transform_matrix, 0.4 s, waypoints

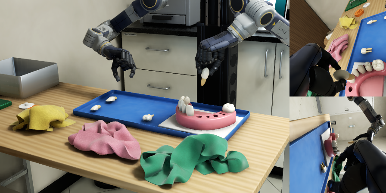R 429 -125 110, 55 49 -68, -43 86 27, 23, tips 14 21 124, 15 73 125, 7 44 74, -10 40 66, -22 39 60. L 483 243 193, 10 -20 -98, -62 75 -22, 9, tips 15 -30 124, 15 -64 125, 7 -45 63, -10 -43 56, -22 -41 51. Base. Camera 1629 818 560, -77 -55 -33, -57 82 -4
right matrix: -0.717 -0.425 0.553 0.429 -0.137 0.863 0.486 -0.125 -0.684 0.273 -0.677 0.110; gripper: 0.023; thumb: 0.014 0.021 0.124; index: 0.015 0.073 0.125; middle: 0.007 0.044 0.074; ring: -0.010 0.040 0.066; little: -0.022 0.039 0.060
left matrix: -0.775 -0.625 0.096 0.483 -0.630 0.750 -0.200 0.243 0.053 -0.215 -0.975 0.193; gripper: 0.009; thumb: 0.015 -0.030 0.124; index: 0.015 -0.064 0.125; middle: 0.007 -0.045 0.063; ring: -0.010 -0.043 0.056; little: -0.022 -0.041 0.051
base: 0.000 0.000 0.000

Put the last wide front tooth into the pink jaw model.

right matrix: -0.754 -0.170 0.634 0.446 -0.067 0.981 0.184 -0.182 -0.653 0.096 -0.751 0.062; gripper: 0.021; thumb: 0.015 0.020 0.124; little: -0.021 0.039 0.060
left matrix: -0.549 -0.815 0.183 0.497 -0.795 0.577 0.185 0.285 -0.257 -0.044 -0.966 0.149; gripper: 0.000; thumb: 0.016 -0.039 0.121; index: 0.016 -0.055 0.122; little: -0.021 -0.041 0.051
